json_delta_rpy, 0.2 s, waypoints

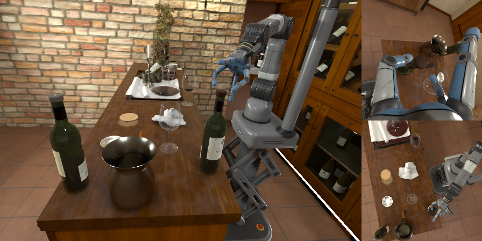R 333 311 1258, 54 54 -65, 71 -71 0, 53, tips 0 -33 123, 93 0 111, 0 33 122, -93 0 111. Camera 537 888 1432, -11 -88 -46, -99 9 7

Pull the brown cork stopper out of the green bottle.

{"arm": {"position": {"x": 9.9, "y": 9.7, "z": -12.3}, "rotation": {"roll": 0.1, "pitch": -0.1, "yaw": 0.0}, "grip": 0.29, "thumb": {"thumb_x": 0.0, "thumb_y": 10.0, "thumb_z": -2.0}, "index": {"index_x": 2.0, "index_y": 0.0, "index_z": -2.0}, "middle": {"middle_x": 0.0, "middle_y": -13.0, "middle_z": -3.0}, "ring": {"ring_x": -2.0, "ring_y": 0.0, "ring_z": -2.0}}}
